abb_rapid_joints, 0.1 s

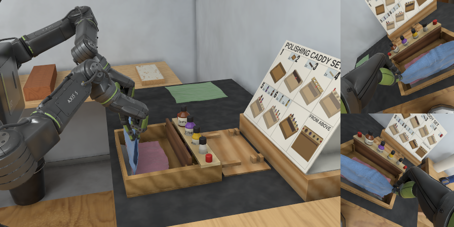R joints 74 65 -62 126 63 -82 58, 452 -236 160, 0 5 -100, 100 3 0, 0, tips 16 39 126, 18 52 126, 6 45 62, -10 43 56, -22 42 51. L joints 111 17 -102 114 -112 81 -75, 443 -19 163, 1 -5 -100, -100 -5 -1, 0, tips 15 -38 125, 16 -53 126, 6 -45 63, -10 -43 56, -22 -42 51. Torso joints 371. Base. Camera 386 -1121 591, 17 91 -39, 98 -20 -5
T_ROB_R: MoveAbsJ [74.4,64.7,-61.8,126.4,62.9,-82.5,57.6], vmax, fine, tool0;
T_ROB_R: g_MoveTo 0.0;
T_ROB_R: Set_thumb [15.8,39.0,125.6];
T_ROB_R: Set_index [17.9,52.4,125.9];
T_ROB_R: Set_middle [6.2,45.2,62.4];
T_ROB_R: Set_ring [-10.1,42.8,55.9];
T_ROB_R: Set_little [-21.9,41.9,51.0];
T_ROB_L: MoveAbsJ [111.0,16.5,-101.9,113.8,-111.9,80.9,-75.4], vmax, fine, tool0;
T_ROB_L: g_MoveTo 0.0;
T_ROB_L: Set_thumb [14.8,-38.3,125.3];
T_ROB_L: Set_index [16.3,-52.6,125.9];
T_ROB_L: Set_middle [6.1,-44.7,63.0];
T_ROB_L: Set_ring [-9.9,-43.1,55.9];
T_ROB_L: Set_little [-22.0,-42.0,50.7];
Set_torso [371.0];
Set_base [0.0,0.0,0.0];

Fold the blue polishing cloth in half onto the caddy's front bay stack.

T_ROB_R: MoveAbsJ [74.7,64.7,-61.6,126.4,63.3,-82.8,57.5], vmax, fine, tool0;
T_ROB_R: Set_thumb [16.5,54.0,120.6];
T_ROB_R: Set_index [19.1,38.8,121.5];
T_ROB_R: Set_middle [6.3,44.9,62.6];
T_ROB_R: Set_ring [-10.2,43.1,55.6];
T_ROB_R: Set_little [-21.3,41.2,51.4];
T_ROB_L: MoveAbsJ [111.3,16.6,-101.6,113.8,-111.5,81.1,-75.6], vmax, fine, tool0;
T_ROB_L: Set_thumb [15.8,-53.1,120.5];
T_ROB_L: Set_index [18.5,-38.9,121.0];
T_ROB_L: Set_middle [6.1,-44.8,63.0];
T_ROB_L: Set_ring [-10.2,-42.7,55.6];
T_ROB_L: Set_little [-21.7,-42.0,50.6];
Set_base [0.1,0.2,0.0];
